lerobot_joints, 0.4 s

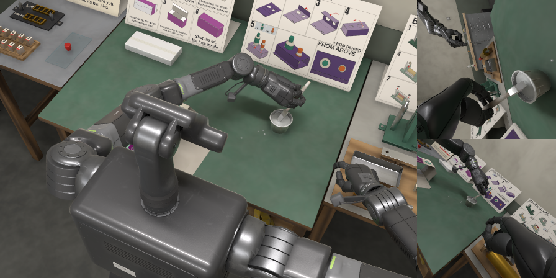R joints 6 98 -27 127 65 -19 27, 389 -319 937, 16 15 -98, 89 40 21, 0, tips 32 78 95, 29 110 121, 5 40 64, -10 38 59, -22 37 54. L joints 68 5 -64 45 113 -47 -135, 651 -104 933, 70 -48 -53, 57 82 0, 8, tips 15 -35 124, 24 -58 125, 7 -58 124, -10 -42 56, -22 -42 51. Torso joints 309. Base. Camera -314 -233 1976, 54 24 -81, 42 -91 1
{"right_j1.pos": 6.0, "right_j2.pos": 97.7, "right_j3.pos": -27.1, "right_j4.pos": 126.5, "right_j5.pos": 65.4, "right_j6.pos": -19.1, "right_j7.pos": 26.6, "right_grip.pos": 0, "right_thumb_x.pos": 32.3, "right_thumb_y.pos": 78.0, "right_thumb_z.pos": 94.6, "right_index_x.pos": 28.6, "right_index_y.pos": 109.5, "right_index_z.pos": 121.4, "right_middle_x.pos": 5.4, "right_middle_y.pos": 40.4, "right_middle_z.pos": 64.2, "right_ring_x.pos": -9.9, "right_ring_y.pos": 37.5, "right_ring_z.pos": 58.7, "right_little_x.pos": -22.3, "right_little_y.pos": 37.1, "right_little_z.pos": 54.1, "left_j1.pos": 68.2, "left_j2.pos": 4.8, "left_j3.pos": -64.0, "left_j4.pos": 44.9, "left_j5.pos": 112.6, "left_j6.pos": -46.5, "left_j7.pos": -134.9, "left_grip.pos": 9, "left_thumb_x.pos": 15.2, "left_thumb_y.pos": -34.7, "left_thumb_z.pos": 124.1, "left_index_x.pos": 23.7, "left_index_y.pos": -58.0, "left_index_z.pos": 125.3, "left_middle_x.pos": 6.5, "left_middle_y.pos": -58.0, "left_middle_z.pos": 124.5, "left_ring_x.pos": -10.0, "left_ring_y.pos": -42.4, "left_ring_z.pos": 56.1, "left_little_x.pos": -21.8, "left_little_y.pos": -41.6, "left_little_z.pos": 50.6, "t1.pos": 309.3, "forward.pos": 0.0, "left.pos": 0.0, "turn_left.pos": 0.0}

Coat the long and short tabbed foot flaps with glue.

{"right_j1.pos": 6.0, "right_j2.pos": 97.7, "right_j3.pos": -27.1, "right_j4.pos": 126.5, "right_j5.pos": 65.4, "right_j6.pos": -19.1, "right_j7.pos": 26.5, "right_grip.pos": 0, "right_thumb_x.pos": 32.7, "right_thumb_y.pos": 78.1, "right_thumb_z.pos": 95.3, "right_index_x.pos": 28.6, "right_index_y.pos": 109.7, "right_index_z.pos": 121.3, "right_middle_x.pos": 5.4, "right_middle_y.pos": 40.4, "right_middle_z.pos": 64.1, "right_ring_x.pos": -9.8, "right_ring_y.pos": 37.9, "right_ring_z.pos": 59.1, "right_little_x.pos": -22.2, "right_little_y.pos": 37.1, "right_little_z.pos": 54.0, "left_j1.pos": 69.4, "left_j2.pos": 6.1, "left_j3.pos": -64.9, "left_j4.pos": 47.4, "left_j5.pos": 112.5, "left_j6.pos": -46.3, "left_j7.pos": -132.2, "left_grip.pos": 0, "left_thumb_x.pos": 16.1, "left_thumb_y.pos": -45.4, "left_thumb_z.pos": 120.7, "left_index_x.pos": 22.6, "left_index_y.pos": -52.3, "left_index_z.pos": 123.5, "left_middle_x.pos": 6.1, "left_middle_y.pos": -52.5, "left_middle_z.pos": 122.0, "left_ring_x.pos": -10.5, "left_ring_y.pos": -41.9, "left_ring_z.pos": 56.8, "left_little_x.pos": -21.1, "left_little_y.pos": -40.7, "left_little_z.pos": 51.3, "t1.pos": 309.5, "forward.pos": -0.1, "left.pos": 0.2, "turn_left.pos": 0.0}
